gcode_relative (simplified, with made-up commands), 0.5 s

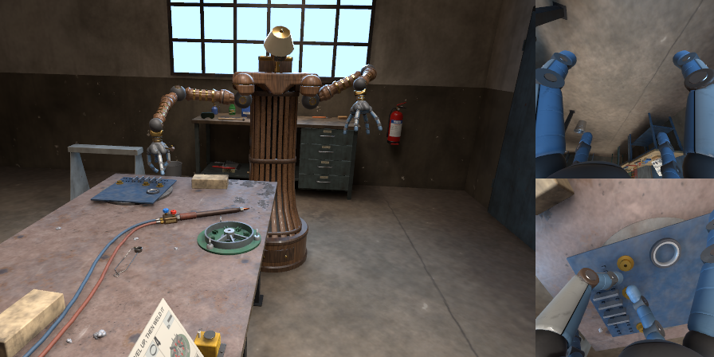R 471 -771 888, 0 1 -100, 31 -95 -1, 15, tips 0 -17 178, 146 0 157, 0 17 179, -146 0 158. L 549 479 1163, 32 4 -95, -75 62 -23, 195, tips 0 110 179, 110 0 179, 0 -110 179, -110 0 179. Base. Camera 2752 -302 1571, -95 9 -31, 8 100 3

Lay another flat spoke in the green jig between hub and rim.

T1 G91 G1 X-84.7 Y-123.1 Z-7.0 A-0.1 B-0.1 C-18.4 S15.0
T2 G91 G1 X0.2 Y-0.3 Z0.0
